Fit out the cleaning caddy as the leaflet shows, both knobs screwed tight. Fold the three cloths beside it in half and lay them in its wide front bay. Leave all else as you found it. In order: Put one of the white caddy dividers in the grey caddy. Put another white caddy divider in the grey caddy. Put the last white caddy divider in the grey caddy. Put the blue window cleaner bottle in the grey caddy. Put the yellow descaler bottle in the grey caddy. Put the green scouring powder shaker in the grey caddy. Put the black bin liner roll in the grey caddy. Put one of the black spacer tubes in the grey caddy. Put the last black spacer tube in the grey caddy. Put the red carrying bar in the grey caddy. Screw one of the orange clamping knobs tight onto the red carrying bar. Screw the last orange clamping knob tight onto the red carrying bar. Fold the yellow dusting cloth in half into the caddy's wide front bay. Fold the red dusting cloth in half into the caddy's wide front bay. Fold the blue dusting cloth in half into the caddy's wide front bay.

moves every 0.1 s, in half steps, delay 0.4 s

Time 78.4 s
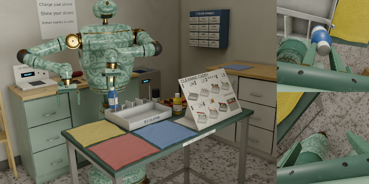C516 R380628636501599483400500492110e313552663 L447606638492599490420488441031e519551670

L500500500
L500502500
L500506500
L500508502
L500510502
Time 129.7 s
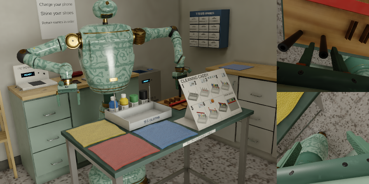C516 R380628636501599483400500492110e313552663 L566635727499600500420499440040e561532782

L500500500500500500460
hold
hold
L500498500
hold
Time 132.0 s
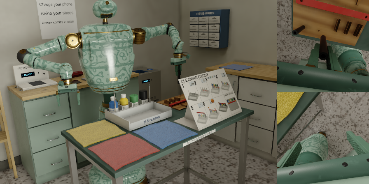C516 R380628636501599483400500492110e313552663 L562607722500600500420500440017e556526789

L459452432
L459454432
L457458435
L454464439
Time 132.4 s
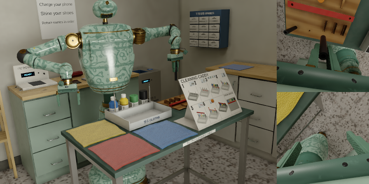C516 R380628636501598483400500492110e313552663 L555597709500600500420501440017e562529780

L449472443
L443476446498500500500
L437486449
L432492450
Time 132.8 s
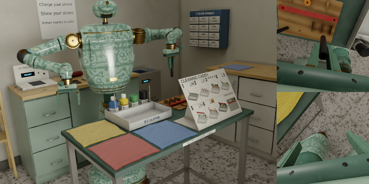C516 R380628636501599483400500492110e313552663 L546588695500600501420501440017e568535764

L428496451
L428498451
L433500456
L438500463
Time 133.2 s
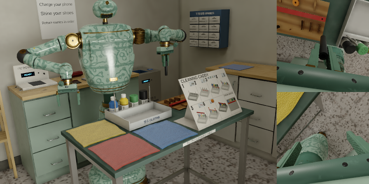C516 R380628636501599483400500492110e313552663 L534583684501600500420501440017e571539745

L447498469
L456498472
L463500476
L470500481
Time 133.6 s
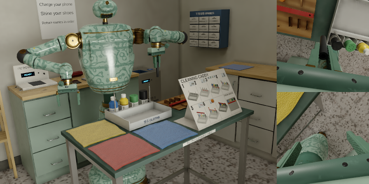C516 R380628636501599483400500492110e313552663 L519582674501600501420501440017e569540724

L479500488
L486498492
L493498497
hold
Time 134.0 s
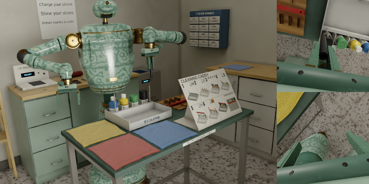C516 R380628636501599483400500492110e313552663 L509582668501600501420501440017e565539712

hold
L498510500
L498520500
L498524502
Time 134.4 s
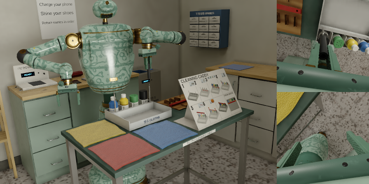C516 R380628636501599483400500492110e313552663 L506582666500600500420501440017e563539708

L500522502
L500516500
L500510500
L500504500
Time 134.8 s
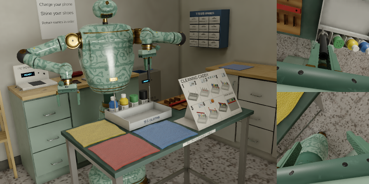C516 R380628636501599483400500492110e313552663 L506585666500600500420500440017e563541708

hold
L498500502
hold
hold
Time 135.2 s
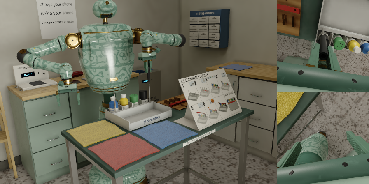C516 R380628636501599483400500492110e313552663 L506588666500600500420500440017e563543708

L500502500
L500504500
L500508502
L500510502
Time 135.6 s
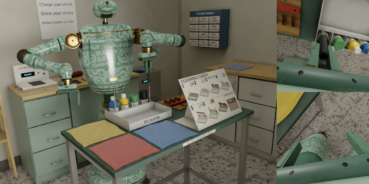C516 R380628636501599483400500492110e313552663 L505589666500600500420500440017e563543709

L500510500
L500510500
L500512500
L500500500
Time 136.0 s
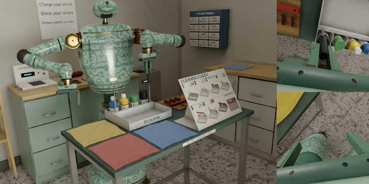C516 R380628636501599483400500492110e313552663 L505590666500600500420500440017e563544709

hold
hold
hold
hold
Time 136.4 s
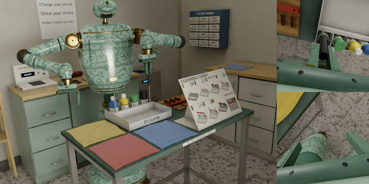C516 R380628636501598483400500492110e313552663 L505591666500600500420500440017e563545709

hold
hold
L502498502
L504498501
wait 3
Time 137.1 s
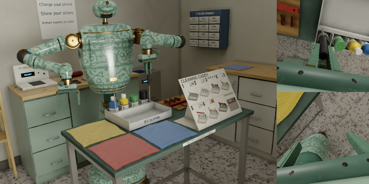C516 R380628636501599483400500492110e313552663 L505591666500600500420500440017e563545709

L500502500
L500506500
L500510502
L500510502
L500510500
